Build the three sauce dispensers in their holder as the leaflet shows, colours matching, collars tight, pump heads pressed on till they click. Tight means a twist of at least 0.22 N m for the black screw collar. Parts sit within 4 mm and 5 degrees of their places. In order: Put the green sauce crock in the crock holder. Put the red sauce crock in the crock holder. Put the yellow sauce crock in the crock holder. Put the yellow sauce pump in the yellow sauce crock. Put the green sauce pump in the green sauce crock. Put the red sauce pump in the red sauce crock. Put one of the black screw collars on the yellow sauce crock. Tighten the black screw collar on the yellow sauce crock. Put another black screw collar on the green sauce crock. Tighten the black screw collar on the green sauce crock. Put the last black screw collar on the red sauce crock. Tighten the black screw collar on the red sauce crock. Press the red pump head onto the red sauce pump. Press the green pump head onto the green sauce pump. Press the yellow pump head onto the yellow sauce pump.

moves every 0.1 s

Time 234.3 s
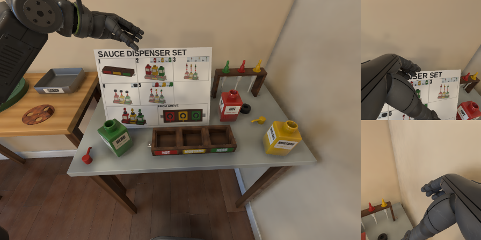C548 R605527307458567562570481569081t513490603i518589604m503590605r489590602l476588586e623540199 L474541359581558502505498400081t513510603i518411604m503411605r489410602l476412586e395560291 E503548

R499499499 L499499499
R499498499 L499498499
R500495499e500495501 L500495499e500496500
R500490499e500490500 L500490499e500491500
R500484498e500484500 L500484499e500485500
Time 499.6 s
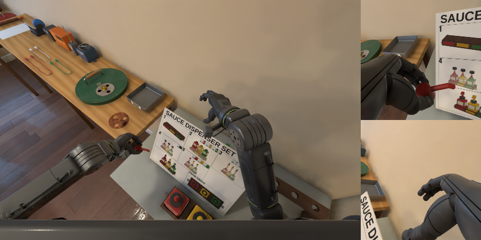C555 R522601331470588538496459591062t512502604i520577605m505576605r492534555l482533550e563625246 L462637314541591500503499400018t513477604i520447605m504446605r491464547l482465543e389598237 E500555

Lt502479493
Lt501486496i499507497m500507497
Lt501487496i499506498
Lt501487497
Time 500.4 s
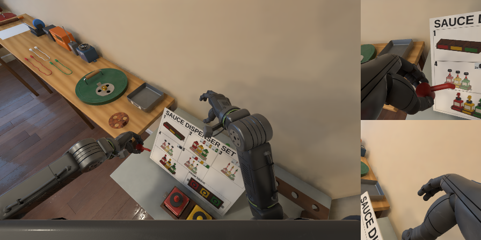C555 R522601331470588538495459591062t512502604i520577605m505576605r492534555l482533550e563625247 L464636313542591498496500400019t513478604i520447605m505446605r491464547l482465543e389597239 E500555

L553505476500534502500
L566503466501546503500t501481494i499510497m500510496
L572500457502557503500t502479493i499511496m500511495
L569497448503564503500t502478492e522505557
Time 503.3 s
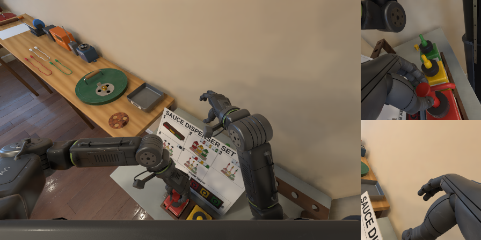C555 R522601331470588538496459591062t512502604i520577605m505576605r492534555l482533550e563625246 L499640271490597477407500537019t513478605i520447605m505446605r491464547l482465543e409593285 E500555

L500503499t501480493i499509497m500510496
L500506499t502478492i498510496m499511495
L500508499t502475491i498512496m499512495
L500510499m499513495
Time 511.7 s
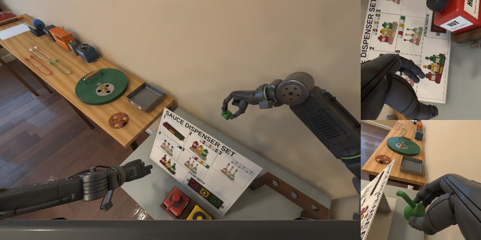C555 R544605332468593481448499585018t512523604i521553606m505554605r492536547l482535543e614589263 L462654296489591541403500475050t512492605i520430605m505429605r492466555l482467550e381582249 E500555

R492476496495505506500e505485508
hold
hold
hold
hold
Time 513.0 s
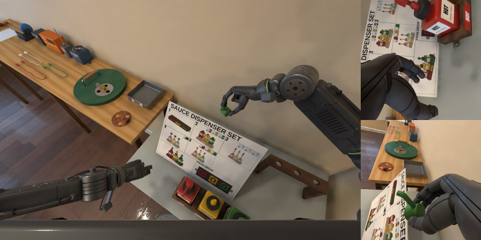C555 R542601331463591480451500587018t512523604i520554605m505554605r492536547l482535543e617585268 L461654296489591541403500475050t512492605i520430605m505429605r492466555l482467550e382582249 E500555

B468556460
Rt503520493 B467559458
Rt503523492i499488496m500490496 B466561457
Rt503524491m500489496 L499500499 B466561457
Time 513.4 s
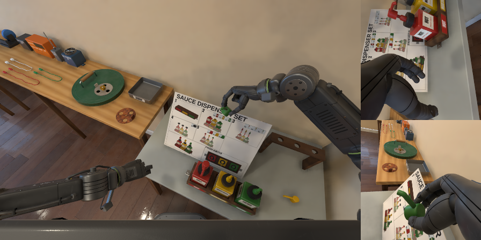C555 R542601331463591480451500587018t513523604i520554605m505554605r492536547l482535543e618585269 L462654296489591541403500475050t512492605i520430605m505429605r492466555l482467550e383582250 E500555

B467559458
B468556460
Rt503522492m499489495 B471551463
B474545468
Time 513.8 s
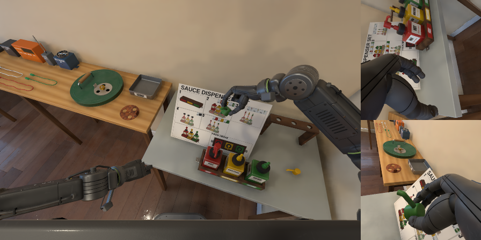C555 R542601332463591480451500587018t513523604i521554605m505554605r492536547l482535543e618585269 L462654297490591541403500475050t512492605i520430605m505429605r492466555l482467550e383582250 E500555

Rt502521493 B478538473
Rt502520493i498489496m500490496 B482530478
B488521484
B493512491
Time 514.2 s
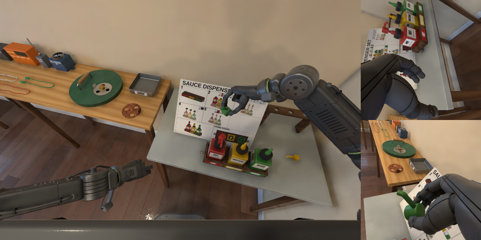C555 R542601332464591480451500587018t513523604i521553605m505554605r492536547l482535543e617585267 L463654297490591541403500475050t512492605i520430605m505429605r492466555l482467550e382583250 E500555

hold
hold
hold
hold
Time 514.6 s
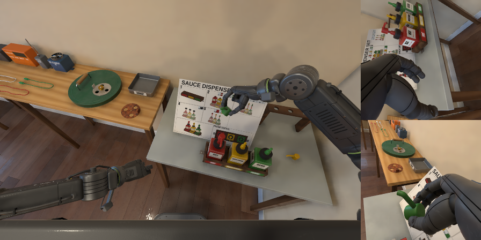C555 R542601331463591479451500587018t513523604i521553605m505554605r492536547l482535543e615585265 L462654296489591541403500475050t512492605i520430605m505429605r492466555l482467550e380582249 E500555

hold
hold
hold
hold
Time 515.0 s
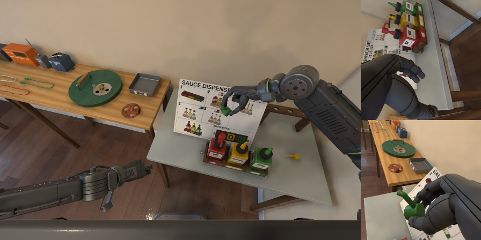C555 R542601331463591480451500587018t513523604i521553605m505554605r492536547l482535543e616585265 L462654296489591541403500475050t512492605i520430605m505429605r492466555l482467550e381582250 E500555

hold
R501500499
R503502498501498498500
R508508497503494495500e498506497
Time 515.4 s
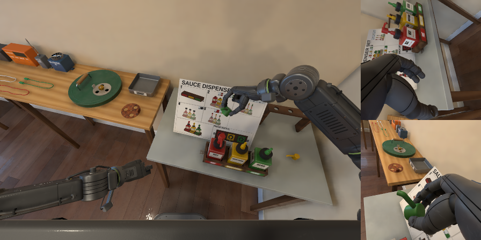C555 R542602331465591480450500586018t513523604i521553605m505554605r492536547l482535543e616585265 L462654296489591541403500475050t512492605i520430605m505429605r492466555l482467550e380582249 E500555

R516515496506488492500e496511494
R525524495509483488500e495516488
R535532493512478484500e498517481
R545539490516475482500e501516472
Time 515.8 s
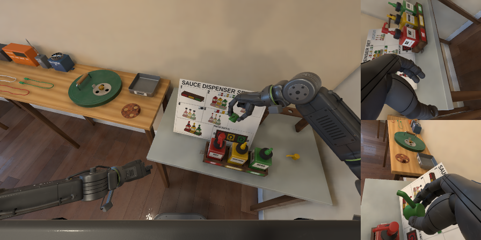C555 R552610330481597484434499575018t513523604i521553605m505554605r492536547l482535543e615589261 L462654296489591541403500475050t512492605i520430605m505429605r492466555l482467550e381582249 E500555

R553544486520473481500e504514461
R557544482522473482500e506511452
R558542479522475483500e505508448
R557538477521477486500e503506447
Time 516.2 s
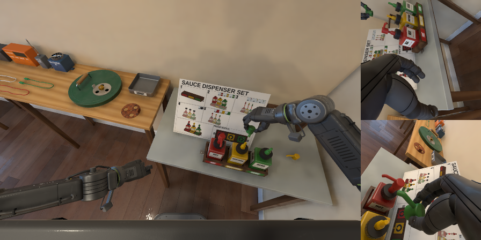C555 R571625325502600507414498551018t513523604i521553605m505554605r492536547l482535543e616594246 L462654296489591541403500475050t512492605i520430605m505429605r492466555l482467550e380582249 E500555

R554534476519480488500e500505448
R551529475517482490500e497504452
R545523476515485492500e496503458
R538518479512488494500e495502466
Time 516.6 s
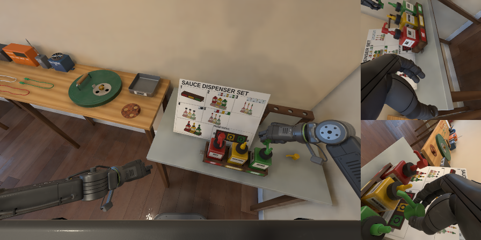C555 R587634318508596527405499532018t513523604i521553605m505554605r492536547l482535543e615595230 L462654296489591541403500475050t512492605i520430605m505429605r492466555l482467550e380582250 E500555

R529513484509491496500
R518507489506494497500
R509503494
hold
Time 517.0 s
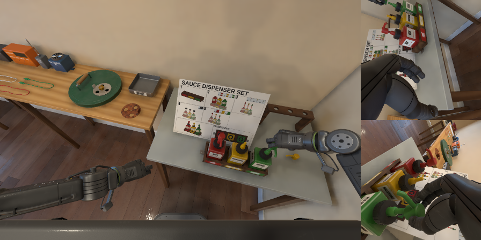C555 R594637315509593534403500526018t513523604i521553605m505554605r492536547l482535543e614596223 L462654296489591541403500475050t512492605i520430605m505429605r492466555l482467550e380582250 E500555

hold
hold
R500500499499502500500
R499501499499504501500
R498501499498506501500
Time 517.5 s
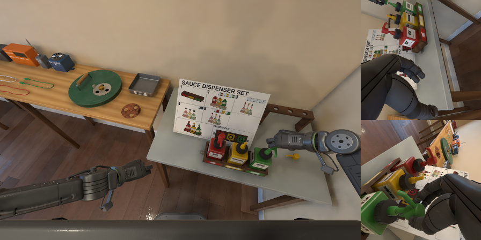C555 R594637315510594533404500528018t513523604i521553605m505554605r492536547l482535543e614596223 L462654296489591541403500475050t512492605i520430605m505429605r492466555l482467550e380583250 E500555

R497502499497508501500
R498504499498508501500
R498505499498506501500
R499506498
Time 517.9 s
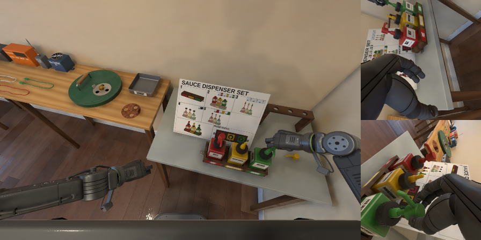C555 R593639315511595530407500536018t513523604i521553605m505554605r492536547l482535543e613597222 L462654296489591541403500475050t512492605i520430605m505429605r492466555l482467550e380583250 E500555

R499505498
hold
hold
hold
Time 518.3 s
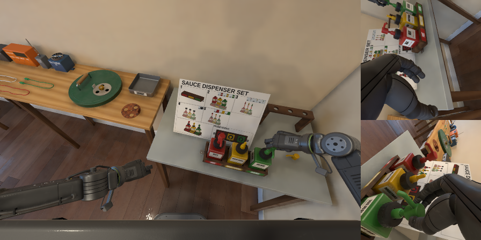C555 R593640315511595529407500536018t512523604i521553605m505554605r492536547l482535543e613597223 L462654296489591541403500475050t512492605i520430605m505429605r492466555l482467550e380583250 E500555

hold
R500503500
R500506500
R500509500
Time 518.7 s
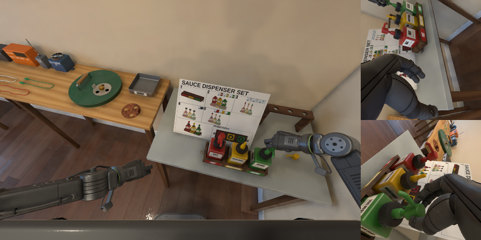C555 R593640315511595529407500536018t511523604i520553605m505554605r492536547l482535543e613597223 L462654297489591541403500475050t512492605i520430605m505429605r492466555l482467550e381583250 E500555

R500510499t504522492i498490497m500490495
R500512499
R501513500t506525491i498490497m499489495
R501512500t507527489i498489496m499488495
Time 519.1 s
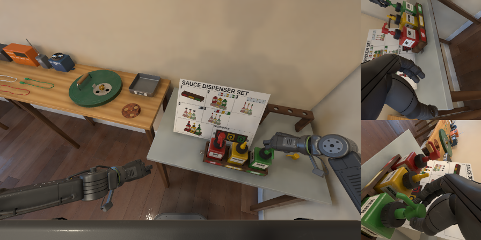C555 R593642315511595530407500536018t510523604i520552605m505554604r492536547l482535543e613598223 L462654297489591541403500475050t512492605i520430605m505429605r492466555l482467550e381583250 E500555

Rt507528489i498488496
R501503500
R501499500t505528490i498487496m500487495
R501498501
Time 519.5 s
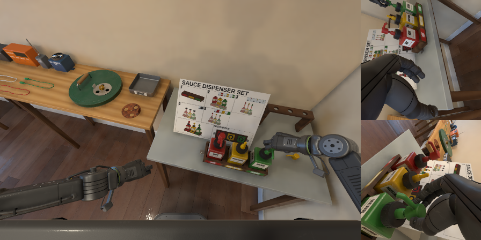C555 R593642315511595530407500536018t511523604i521552605m505554605r492536547l482535543e613598223 L462654297489591541403500475050t512492605i520430605m505429605r492466555l482467550e381583250 E500555

hold
R500500500t504525491i497488496m499487495
Rt504522492i497489496m499488495
Rt504520493i497490496m499489495
Rt504518494i498491497m499490496
